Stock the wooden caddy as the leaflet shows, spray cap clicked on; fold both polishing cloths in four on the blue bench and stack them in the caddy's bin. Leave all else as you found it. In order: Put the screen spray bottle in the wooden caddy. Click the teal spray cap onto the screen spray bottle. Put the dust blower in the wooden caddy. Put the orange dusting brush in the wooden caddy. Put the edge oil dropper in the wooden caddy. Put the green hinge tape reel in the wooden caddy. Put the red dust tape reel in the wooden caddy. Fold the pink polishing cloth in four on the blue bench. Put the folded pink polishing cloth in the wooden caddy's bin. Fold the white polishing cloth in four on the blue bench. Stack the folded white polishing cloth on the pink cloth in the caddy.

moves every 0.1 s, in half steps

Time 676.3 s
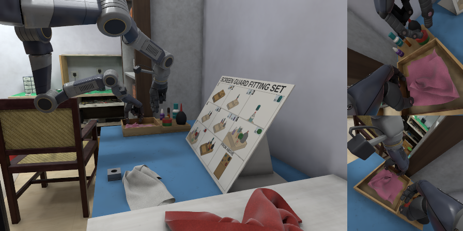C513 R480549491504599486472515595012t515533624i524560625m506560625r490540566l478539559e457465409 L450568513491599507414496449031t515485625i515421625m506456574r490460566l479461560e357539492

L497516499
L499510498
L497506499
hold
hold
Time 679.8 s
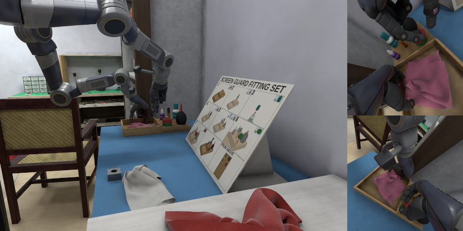C513 R480549490504599486472515595012t515533624i524560625m506560625r490540566l478539559e457465409 L456569516479598502412482456037t516487625i515414626m506456572r490460563l479461557e367533508

L498504501495500510500t500485499i501520499m500500497r500500497l501499498
L499504498496500508500t500490498i501513498m500500497r500500497l501500498
L502504499t500510500i500490500m500500504r500500502l500500502
L504502501t499509500i499489500r500501503l500501504
L504502499501500497500t499510501i499484501
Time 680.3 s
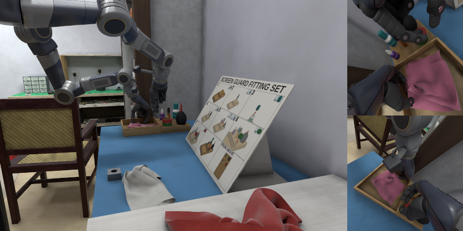C513 R480548490504599486472515595012t515533624i524560625m506560625r490540566l478539559e457465409 L456569516476597500413478456031t515486624i515424625m506457574r490460564l479461558e370531511

L502506499504500492500t500501500r500500502
L500510500508500485500e472514480
L497514499510502480500i500489500
L495514497510500480500r500499501
L495514497509500482500i500489500
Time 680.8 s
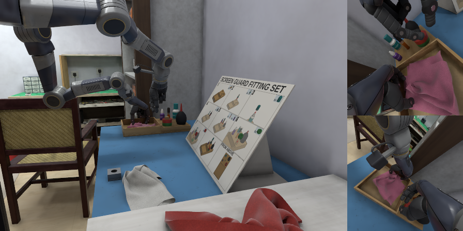C513 R479548490504599486472515595012t515533624i524560625m506560625r490540566l478539559e457465409 L457570516493599508411497455034t515486624i515419625m506456574r490460566l479461559e362536503

L497510497505500490500
hold
Lt501495500i501507500
Lt502487498i501518499m500500497r500500497l500499498
L497508499502500499500t502479497i502525498l500500497
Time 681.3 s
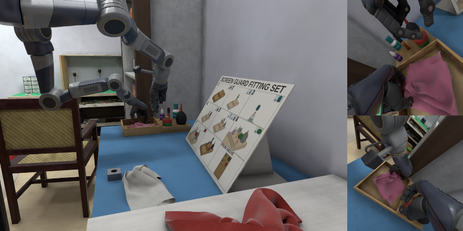C513 R480549490504599486472515595012t515533624i524560625m506560625r490540566l478539559e457465409 L457571516495599509411500455026t515480624i515421625m506456573r490460565l479461558e359537498

Lt502480496i502522497m500500497r500500497
Lt501490499i501513499m500500497r500500497l501500497
Lt500501501i500502500m500500497r500500497
Lt499510503i499492502m500500497r500500497l501499498
Lt499508503i499493502r499499499l500499499
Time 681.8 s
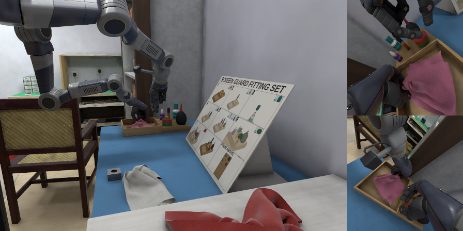C513 R480549490504599486472515595012t515533624i524560625m506560625r490540566l478539559e457465409 L457571516496599510411501455008t516468622i516434624m506456568r491460560l479460555e359537498

Lt499507502i499494502m500500501r499499501l500500501
Li499497501m500500503r500500503l500500503
Lt500504501i499499501m500500504r500500503l500501503
Li499498501m500500502
L496506499t500508501i499494501m500500502r500500502l500500502
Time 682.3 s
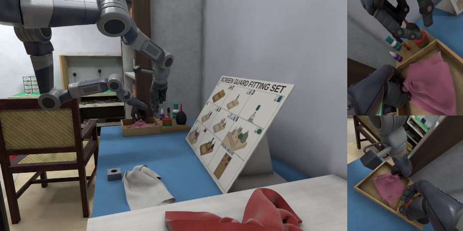C513 R480549490504599486472515595012t515533624i524560625m506560625r490540566l478539559e457465409 L457571516496599510410501456012t515471623i515433625m506457571r490459563l479461557e359537498

L493506498t500509501m500500502r500500502l500500502
Lt500517501i500485501r500500502
L493508498t500509501i500493500m500500502
L492508496t501516500i500485500
L492508496t501509500i500494500
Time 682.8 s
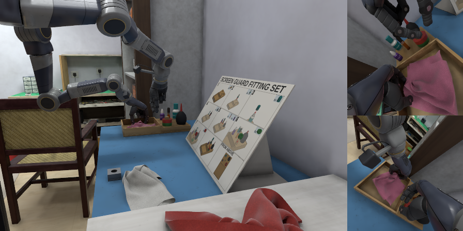C513 R480549490504599486472515595012t515533624i524560625m506560625r490540566l478539559e457465409 L456571516496599510411501455030t514483624i515420625m506457574r490459566l478461559e358538496

L492508496t501517500i500487500
L494506496t501511500i500492500
L494506496t502514499i501488499
L494506496t502511499i501491499
L494506496t502509499i501492499
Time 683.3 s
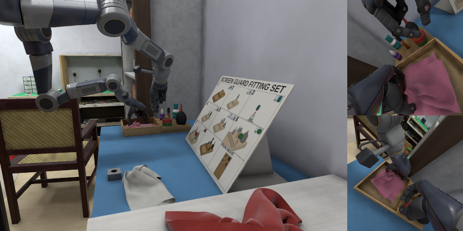C513 R480549490504599486472515595012t515533624i524560625m506560625r490540566l478539559e457465409 L455571515495599510411500455054t515500623i515407625m506457574r490459566l478461559e358538495

L494504496t502508500i500494500
L492504496500498500500t501505500
L492504496t501505500i500496500
L494504496t501502500i500499500
L494504496t501501500
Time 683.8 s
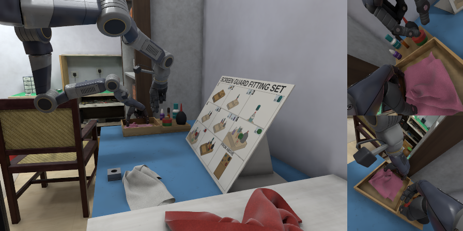C513 R480549490504599486472515595012t515533624i524560625m506560625r490540566l478539559e457465409 L454571515495599510411500455060t515504624i515402625m506457574r490459566l478461559e357539493

L494504496t501499500i500501500
L494504496t500498501i500502501
L494504496500500500500i500503501
L497504497
Li500501500
Lt501496500i500505501
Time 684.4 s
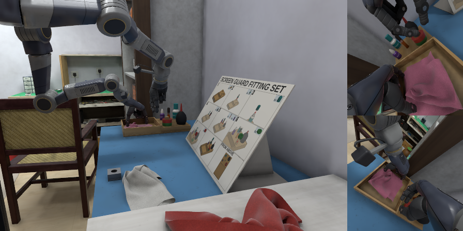C513 R480549490504599486472515595012t515533624i524560625m506560625r490540566l478539559e457465409 L454571514495599509411500454056t514501625i515404625m506457574r490459566l478461559e357539492

Lt501490501i501510502m500500497r500500498l501500498
Lt501485501i501515502r500500497
Lt501488501i501513501m500500497l501500497
Lt501496500i500504500m500500497r500500497
Lm500500497r500500497l501500498
Lt501501499m500500497l500500498
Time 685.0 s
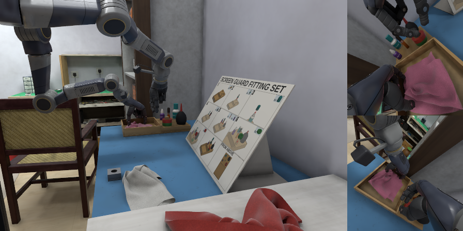C513 R480549490504599486472515595012t515533624i524560625m506560625r490540566l478539559e457465409 L454571514495599510411500455043t514492625i515413627m506457569r490459562l479461556e357539491

Li500499499m500500497r500499498l500499498
L497500499t501501500i500498499m500500499
L497486499i501499499m500500501r500500501l500500501
L497474499i500499500m500500503r500500502l500500502
L497468499t500502500m500500507r500501506l500501505
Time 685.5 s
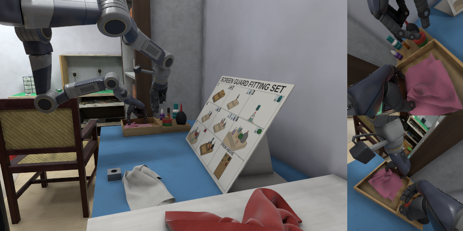C513 R480549491504599486472515595012t515533624i524560625m506560625r490540566l478539559e457465409 L454568514495599510411500455045t515494625i515412625m506457568r490459561l479460555e357539493

L497476497500502500500t500493500i500508500
L496488495500504500500t500491500i500510500e499496515
L494496496500506500500i500510500
L494498496497508499500t500492500i500511500
L492498494497512499500t500492500i500507500
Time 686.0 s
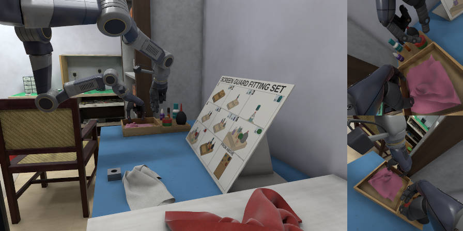C513 R480549490504599486472515595012t515533624i524560625m506560625r490540566l478539559e457465409 L453565514496600509409500459030t515485625i515423626m506457574r490460566l479461559e357538494

L492498494500514500500t500491500i500506500
L490498495500514500500t500499499i500505499
L489496493498514501500t501493498i501512498m500500498r500500498l500500499
L491496492498514501500t500496499i500504499m499500500r499500500l501500500
L491496492497514499500t501489498i501508498m500500498r500500498l500500499
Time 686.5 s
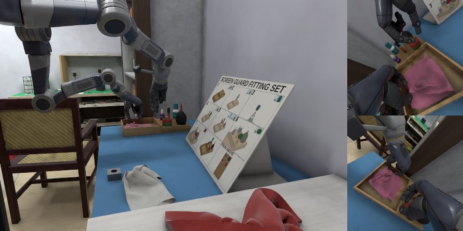C513 R480549490504599486472515595012t515533624i524560625m506560625r490540566l478539559e457465409 L451564513497600508404499471014t515475624i516436624m506457573r490460565l479461559e355539491

L489498493497514499500t500501500i500498500m500500501r500500501l500500501
L492498494500514500500t499503501i499495501m500500501
L492496494500512500500
L492496494500510500500t500502501
L494498496498508501500
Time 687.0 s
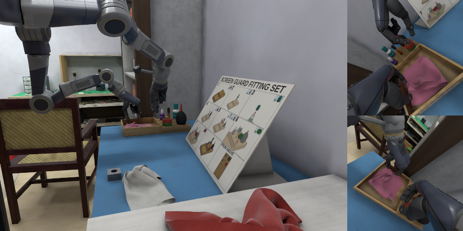C513 R480549490504599486472515595012t515533624i524560625m506560625r490540566l478539559e457465409 L449564512498600508401499483017t515476624i515431625m506457574r490460566l478461560e353539489

L495500497
L495500497500502500500
hold
hold
hold
hold
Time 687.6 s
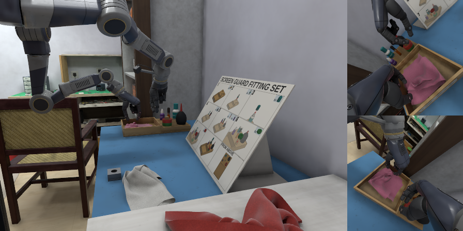C513 R480549490504599486472515595012t515533624i524560625m506560625r490540566l478539559e457465409 L449564511498600507401499485017t515476624i515431625m506457574r490460566l478461560e353539489

L500506500501498491500t500495500i500504500e486500490
L503514501503496484500e457488529
L498518501502498489500i500504500e454480558
R497498499 L495520497499500496500t500495499i500504499e474484542
L497514497t500499500i500501500e491492522
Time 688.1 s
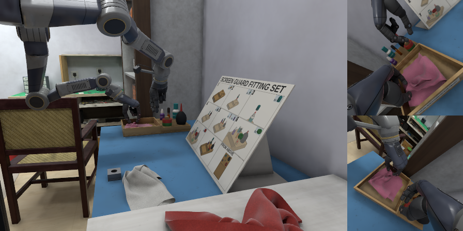C513 R480548491504599486472515595012t515533624i524560625m506560625r490540566l478539559e457465409 L449568512506600508402507484010t515470624i515435625m506457574r490460566l478461560e345536497

L499510496t500497499i500503499e494494519
Lt500501500i500499500e496494518
L495500497t500499500i500501500e496494518
Lt500495499i500505499m500500499r500500499l501500499e494492519
L495498497t501492498i501508498m500500497r500500497l501500497e494492521
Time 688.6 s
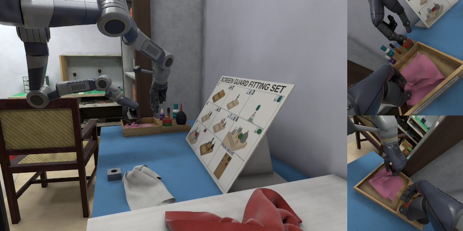C513 R480549491504599486472515595012t515533624i524560625m506560625r490540566l478539559e457465409 L449569512506600508402507484006t515468624i515437625m506457574r490460566l479461559e343534502

L495498497t500501501i500499501m500500501r500500501l501500500e496492520
L495500497t500500501i500500501r500500501l500500501e496492518
L494500496e496490518
L494498496t500496500i500504500e496490518
Lt499496500e498494513
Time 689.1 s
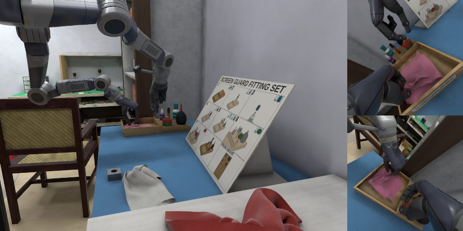C513 R480549491504599486472515595012t515533624i524560625m506560625r490540566l478539559e457465409 L448569511506600508402507484001t516465624i516440625m506457575r490460566l479461559e342531507

L497498499t499496500i500503500
Lt499496500i500504500
Lt500496500
Lt500496500i500504500
Lt500496500i500504500
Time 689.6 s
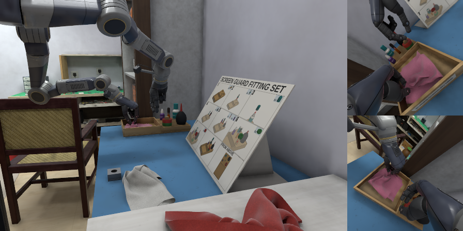C513 R480549491504599486472515595012t515533624i524560625m506560625r490540566l478539559e457465409 L448569511506600507402507484000t515459624i516445626m506457575r490460566l479461559e342531508

Lt500495500i500505500
Li501506499
Lt500494499i501507498
Li501506498
Lt501490496i502511496m500500498r500500499l500500499
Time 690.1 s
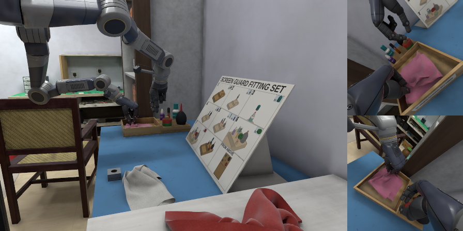C513 R480549491504599486472515595012t515533624i524560625m506560625r490540566l478539559e457465409 L448569511506600508402507484000t514459626i516446626m506457575r490460566l479461559e342531508

Lt502485494i503516494m500500497r500500497l500500497
Lt502483493i503518493m500500497l501500497
L493494498500494506500m500500497r500500497e510498511
L488490496498488511500m500500497r500500497l501499498e518494521
L486492496496486514500m500500497l501500498e520498514
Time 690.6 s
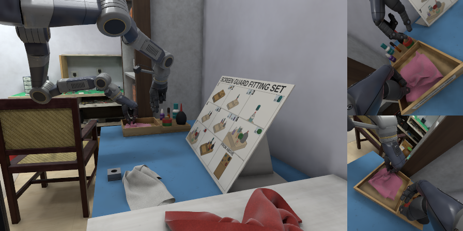C513 R480549491504599486472515595012t515533624i524560625m506560625r490540566l478539559e457465409 L446568511501600507402502479000t515458625i516447626m506457570r490460562l479461556e343530510

L484494497497486516500m500500497r500500497l500500498e521506499
L482498496497488516500m500500497r500500497l500500498
L484502495498490513500m500500497l500500498
L491502497498492507500m500500497r500499498l500499498
Lm500500497
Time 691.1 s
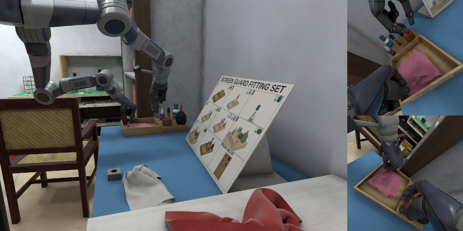C513 R480549491504599486472515595012t515533624i524560625m506560625r490540566l478539559e457465409 L442568511488599503405490469000t515458625i516447626m506457565r491460558l479460553e347531509

Lm500499498r499499499l500499499
Lr499499499l500499499
Lm500499499
Lm500499499r500499499l500499499
hold
L499500498t501490496i502511496m500500502r500500501l500500501
L502500499t500501499i500501499m500502506r500501504l501501503
Lt500508499i499494499m500503509r500501508l501503506
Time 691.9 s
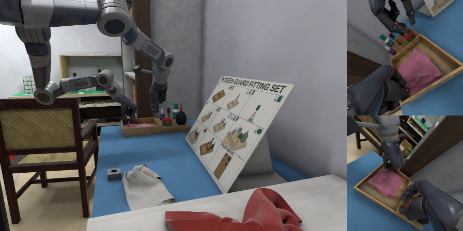C513 R480549491504599486472515595012t515533624i524560625m506560625r490540566l478539559e457465409 L443568511488599503406490469000t515459625i516446626m506456567r490459559l479459553e347531509

L501494497t500509499i499493499m500501508r500501507l501502507
L499472492t500508500i499492500
L501448483499504498500t500504500i499496500r500500502
L501430460497518492500t500500501m500500502r500500502l500500501
L502424438495532485500m500500501r500500501
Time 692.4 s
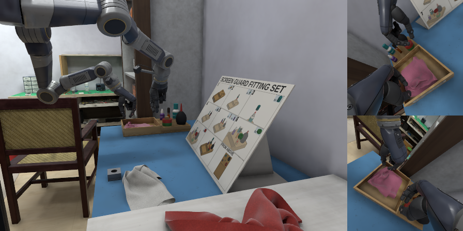C513 R480549491504599486472515595012t515533624i524560625m506560625r490540566l478539559e457465409 L444556505493600502403494478004t515467624i516440625m506457574r490460566l479461559e350531511

L502442436495532485500t500499500
L501468447496524489500i500500501
L500488468496512495500
hold
hold
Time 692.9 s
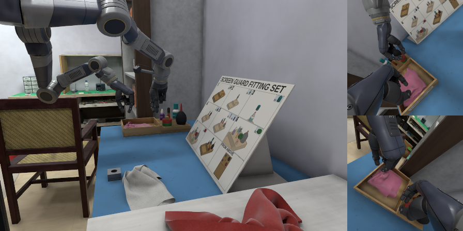C513 R480549491504599486472515595012t515533624i524560625m506560625r490540566l478539559e457465409 L445550496500600500400500493004t515466624i516439626m506457574r490460566l479461559e349530512

L499498498500500500500
hold
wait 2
Lt500505501i500493501m500500504
Lt500519503i500479503m499496521
Lt500534501i503469501m498475542
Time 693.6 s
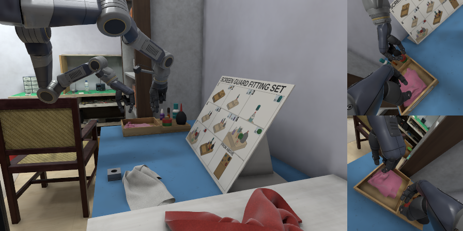C513 R480549491504599486472515595012t515533624i524560625m506560625r490540566l478539559e457465409 L445550496500600500400500493014t515472626i515431628m506457581r490460566l479461559e349530512

Lt500537498i507465497m497452545
Lt500528496i508475495m501443528
Lm502465509
Lm502480500
hold
